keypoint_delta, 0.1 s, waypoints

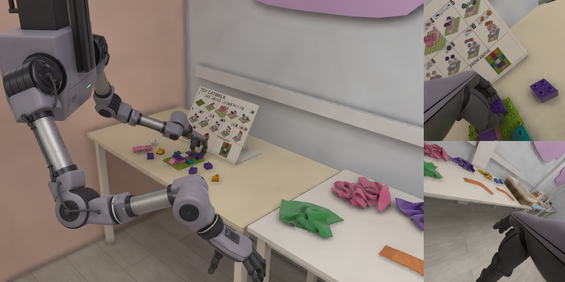R 64 715 816, 0 100 0, 100 0 -9, 96, tips 15 -12 123, 26 105 124, 5 106 125, -16 106 122, -40 102 103. L -56 902 1849, 0 100 -1, -78 0 -62, 26, tips 15 -25 124, 22 -67 125, 5 -66 125, -12 -43 56, -28 -40 51. Base. Camera 910, 0 41 91, 100 -1 0

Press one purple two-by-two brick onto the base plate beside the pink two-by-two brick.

R499499499499500500499500500t500500500 L499502500494500497502500503t500501500i500499500m500499500r500501500l500501500 B500500500
